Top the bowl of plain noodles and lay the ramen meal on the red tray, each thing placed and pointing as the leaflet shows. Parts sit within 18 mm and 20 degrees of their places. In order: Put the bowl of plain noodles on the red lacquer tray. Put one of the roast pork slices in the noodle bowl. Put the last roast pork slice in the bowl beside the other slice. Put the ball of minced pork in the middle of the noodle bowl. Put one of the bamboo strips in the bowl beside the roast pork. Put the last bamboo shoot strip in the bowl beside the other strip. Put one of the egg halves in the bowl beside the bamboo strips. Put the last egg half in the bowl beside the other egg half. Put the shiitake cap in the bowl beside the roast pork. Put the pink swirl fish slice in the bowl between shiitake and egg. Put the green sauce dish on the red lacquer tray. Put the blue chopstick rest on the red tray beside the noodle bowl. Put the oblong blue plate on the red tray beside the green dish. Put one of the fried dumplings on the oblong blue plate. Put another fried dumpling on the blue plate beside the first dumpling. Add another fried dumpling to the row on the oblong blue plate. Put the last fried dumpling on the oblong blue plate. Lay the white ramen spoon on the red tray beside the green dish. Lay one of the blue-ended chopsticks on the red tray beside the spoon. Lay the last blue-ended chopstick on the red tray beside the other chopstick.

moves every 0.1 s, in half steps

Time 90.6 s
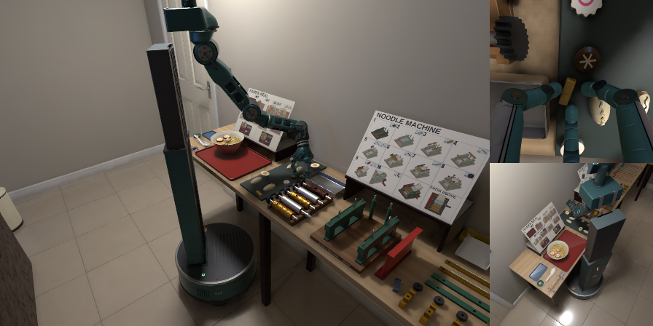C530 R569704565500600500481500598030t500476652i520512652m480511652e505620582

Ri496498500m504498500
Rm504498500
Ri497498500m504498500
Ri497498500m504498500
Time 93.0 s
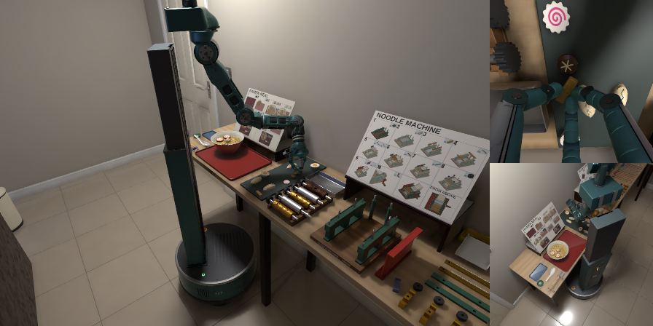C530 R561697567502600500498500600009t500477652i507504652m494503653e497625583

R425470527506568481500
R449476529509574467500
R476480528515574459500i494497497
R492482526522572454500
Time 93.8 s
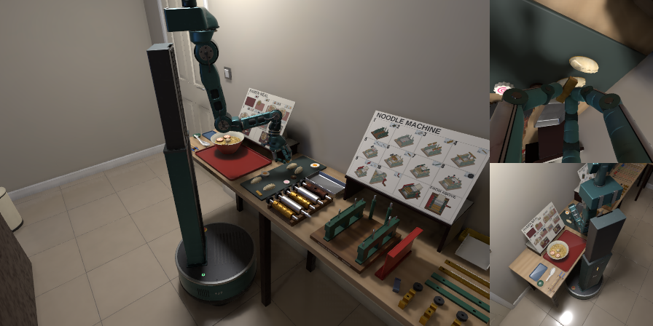C530 R550688579550587501575457549009t500477652i507504652m494503653e469634583

R458490543543578491500
R449490548545576497500
R441490555547576502500
R435488561548574508500
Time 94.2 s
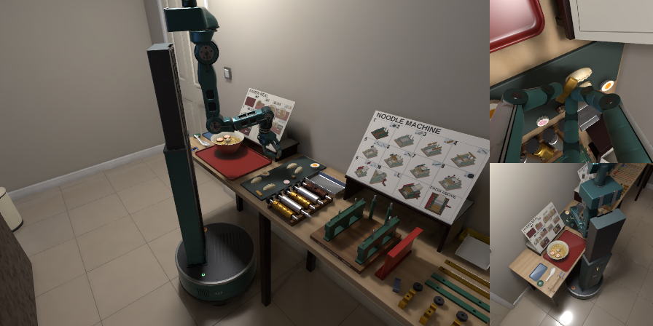C530 R540686589553585498584448485009t500477652i507504652m494503653e459635582

R429486568545568514500
R425484569540560518500
R420484569535548521500
R419486565528536524500
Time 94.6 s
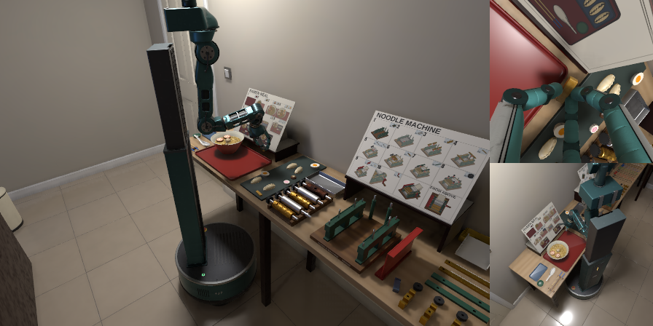C530 R523683604541591502571469437009t500477652i507504652m494503653e448634580

R416486562522524526500
R413486559516516526500
R411488555512510528500
R410488551506506528500
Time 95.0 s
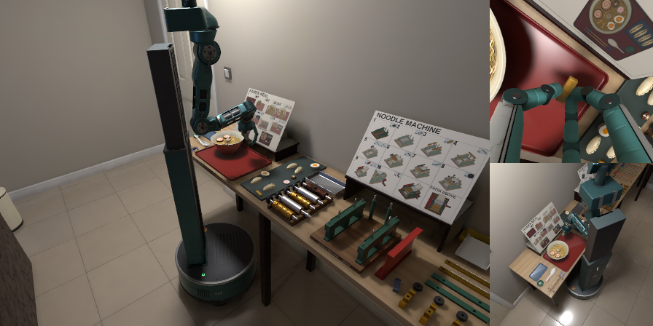C530 R502680618521597508565492424009t500477652i507504652m494503653e441633576

R408486546501502527500
R404486541497500529500
R401486531493500528500
R399486527486500526500
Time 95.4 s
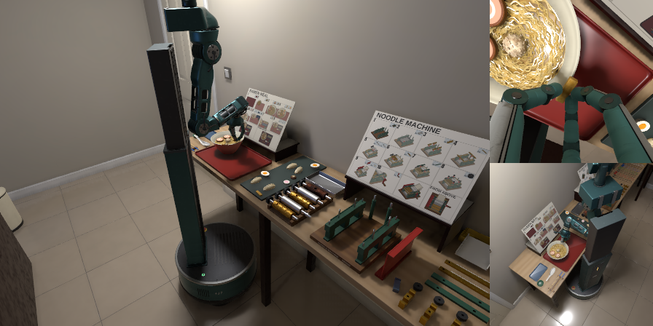C530 R483677625504600505565501424009t500477652i507504652m494503653e441632569

R401486533485508522500
R407486544485516516500
R419496559489522510500
R431512567496528506500
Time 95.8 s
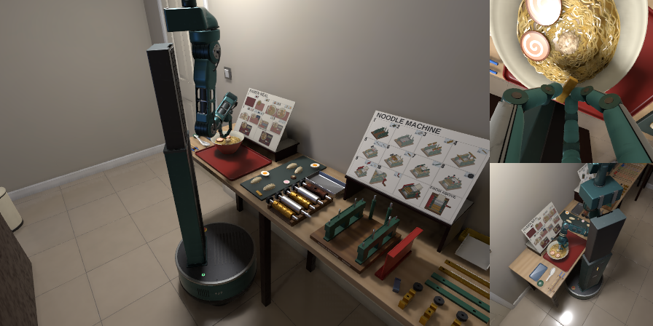C530 R461675635491599493555499416009t500477652i507504652m494503653e450632565

R455540548499528504500
R481562517501524502500
R496560501502514499500
R502542499i496498498m504497497
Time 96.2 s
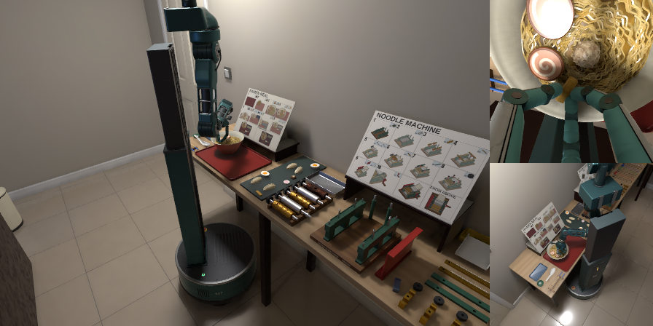C530 R456685639489599494542499409009t500477652i507504652m494503653e453632563

R503520501t500501500i499499499m502499499
Rt500499500i501500500m499500500
Rt500498500i501501500m499501500
R500500500t500498500i502501500m498501500
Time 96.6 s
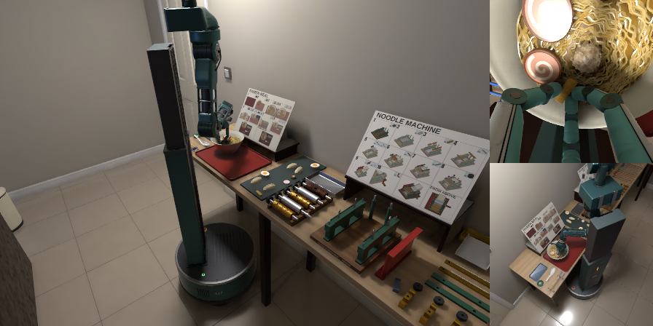C530 R457687639489599495542500409012t500476652i509505653m493504653e453632563

Rt500497500i502501500m498501500
Rt500495500i505503500m495503500
Rt500496500i509505500m491505500
Rm490506500
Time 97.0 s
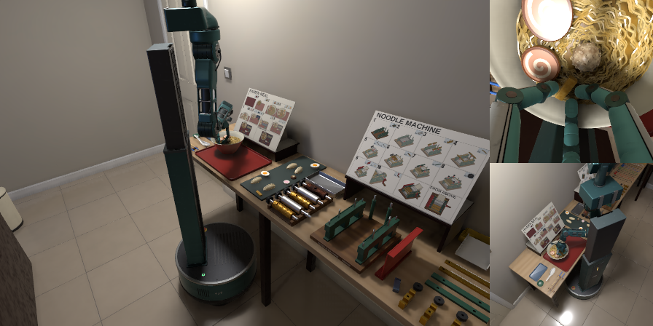C530 R457687639489599495542500409024t500471652i514508652m487508653e453632563

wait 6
Rt500501500m499500499
hold
hold
Rt500502500
Rt500504500m499501501
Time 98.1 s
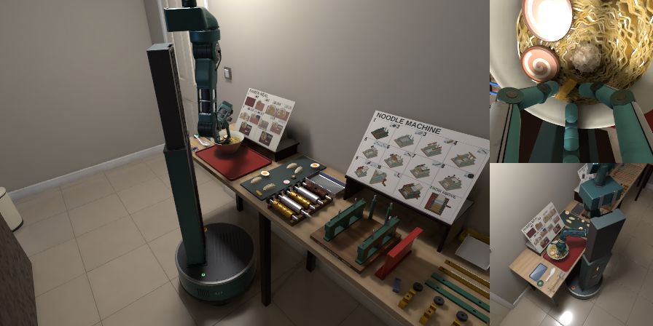C530 R457687639489599495542500409030t500472652i518510653m482510652e453632563

Rt500505500
Rt500505500
R505484496
R514460491
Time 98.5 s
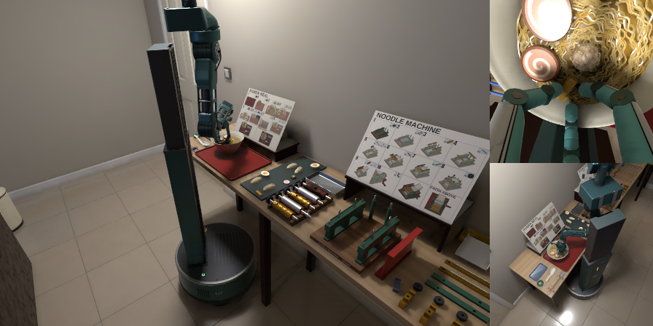C530 R457687639489599495542500409027t500477652i518510653m481511652e452632563

R535452473
R559456451
R575468435
R580478431
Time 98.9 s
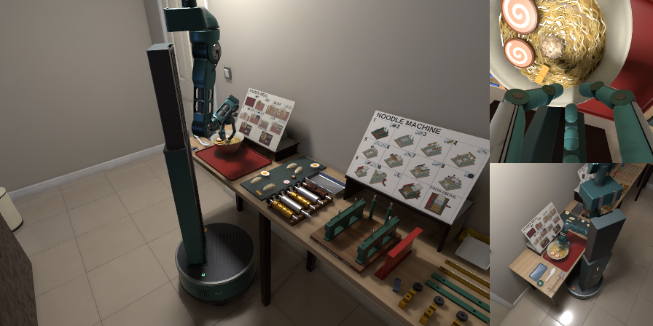C530 R468677630489599496542501409026t500478652i518510653m481511653e445631563

R579484429
R581486429497504499500t500499500i502501500
R579490423497518497500t500498500m499501500
R575492418499534496500t500499500
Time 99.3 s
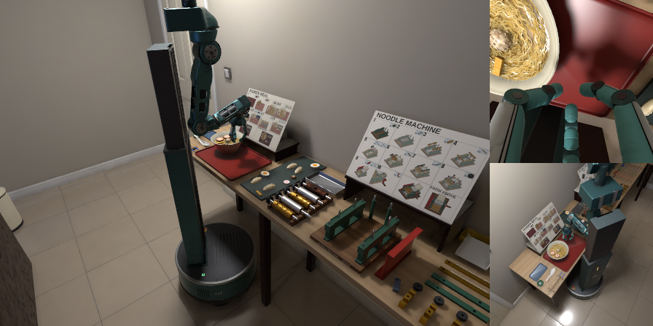C530 R485674615489599497537501407028t500478652i519511653m481511653e439632574

R566496413499548496500t500497500i503502500m497502500
R561500408498558494500t500499500i501501500m499501500
R554504407498564494500t500497500i503501500m498501500
R548508402495570493500m498501500
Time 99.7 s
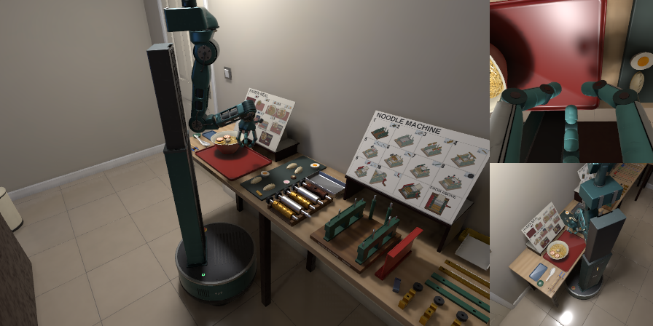C530 R498673596491600502497502400033t500475652i521512653m479512653e439632584

R543514400495574493500
R535518396495576493500
R528520394494574496500
R522524395494570496500
